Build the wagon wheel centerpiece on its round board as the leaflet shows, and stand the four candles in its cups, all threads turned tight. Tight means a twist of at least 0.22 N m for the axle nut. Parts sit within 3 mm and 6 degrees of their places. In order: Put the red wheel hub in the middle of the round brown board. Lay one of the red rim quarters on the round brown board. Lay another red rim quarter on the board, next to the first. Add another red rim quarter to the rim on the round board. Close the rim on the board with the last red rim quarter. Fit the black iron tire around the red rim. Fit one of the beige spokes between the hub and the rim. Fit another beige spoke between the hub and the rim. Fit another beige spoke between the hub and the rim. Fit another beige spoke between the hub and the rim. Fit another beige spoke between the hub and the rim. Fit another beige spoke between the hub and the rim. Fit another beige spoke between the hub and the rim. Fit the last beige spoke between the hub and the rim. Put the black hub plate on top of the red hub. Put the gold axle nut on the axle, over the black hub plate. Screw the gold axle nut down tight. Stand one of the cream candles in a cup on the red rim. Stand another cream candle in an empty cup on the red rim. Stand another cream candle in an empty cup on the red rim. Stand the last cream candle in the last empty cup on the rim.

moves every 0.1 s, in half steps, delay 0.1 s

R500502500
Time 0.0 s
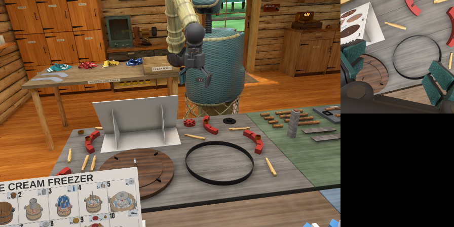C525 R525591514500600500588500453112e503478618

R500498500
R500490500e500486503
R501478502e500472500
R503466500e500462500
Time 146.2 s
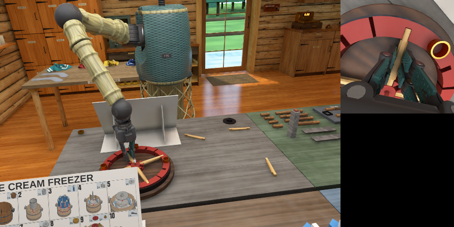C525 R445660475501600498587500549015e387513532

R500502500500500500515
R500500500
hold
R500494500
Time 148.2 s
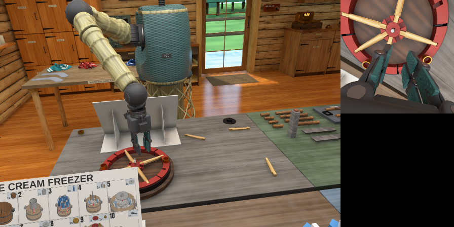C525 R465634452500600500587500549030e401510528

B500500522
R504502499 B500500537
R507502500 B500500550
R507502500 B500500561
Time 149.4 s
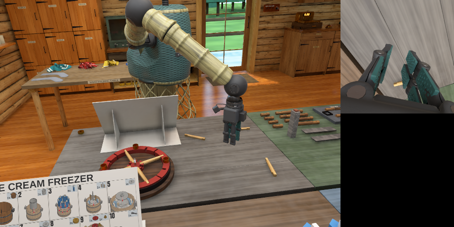C525 R561634464499600500558500581030e469510506

R494502499
hold
hold
hold
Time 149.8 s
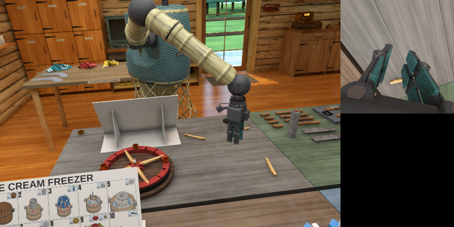C525 R563634464500600500557500582030e473510505

R516512498500506500500 B500500500
R535526494500516500500
R553538491500534500500
R562546490500550500500
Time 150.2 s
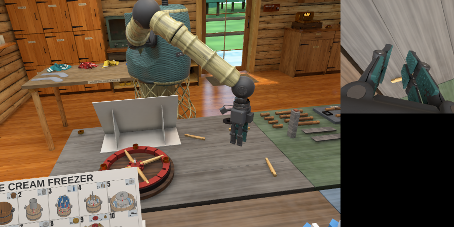C525 R568638464500600500564500577030e477513506

R569548490500560500500e578542513
R572554487498568501500e583552516
R575556485497570500500e586558520
R577556487497568500500
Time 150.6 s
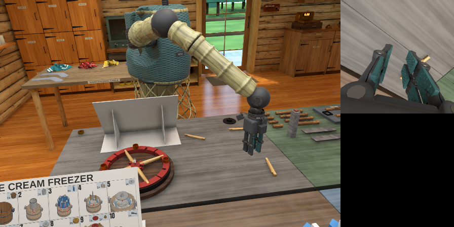C525 R584648461499600501592500539030e494523508

R571552488497560500500
R565546490497550500500
R550538491499530498500
R534530493499512498500
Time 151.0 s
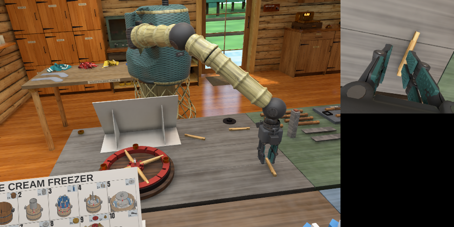C525 R597658458499600500600501501030e512538514

R516516495
hold
hold
R498502501
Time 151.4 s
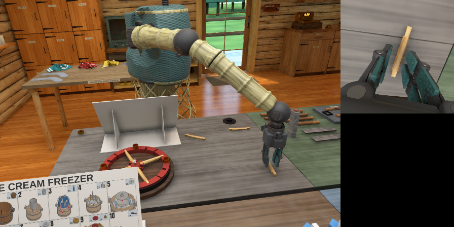C525 R602662457500600500600500495030e517544516

hold
R503506500
R504508502
R502512503
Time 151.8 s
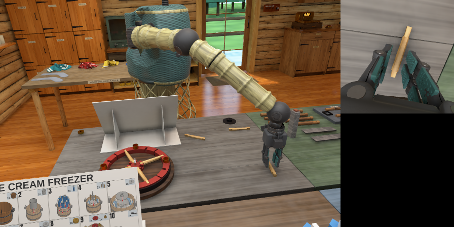C525 R602662458500600500600500496030e517544516

R502512503
R502512503
R504512502
R502512503
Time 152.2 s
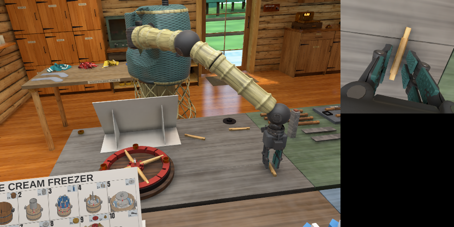C525 R603664458500600500600500496030e517546516

R502512503
R501512502
R501512502
R503510500
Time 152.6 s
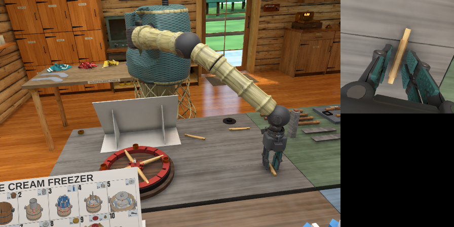C525 R603667458500600500600500496030e518548517

R503510500
hold
hold
hold
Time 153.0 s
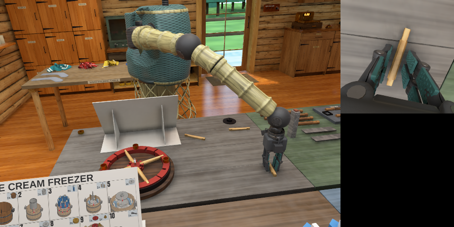C525 R603668458500600500600500496030e519549517

R498502501500500500480
R500500500
hold
R500498500
hold
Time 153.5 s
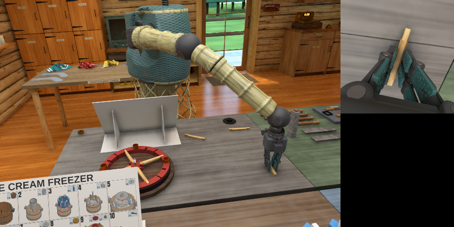C525 R603668458500600500600500496015e519549517

R500494500
R498476501500500500494e488476494
R494452502e479452491
R475426503e463418487
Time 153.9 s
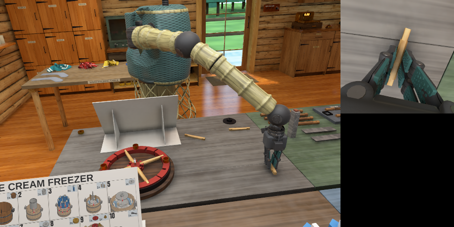C525 R603665459500600500600500496015e518547517

R450416506500502500500e449394485
R415428509500504500500e425388478
R386456516501506502500e410396478
R371480516501506502500e407412481
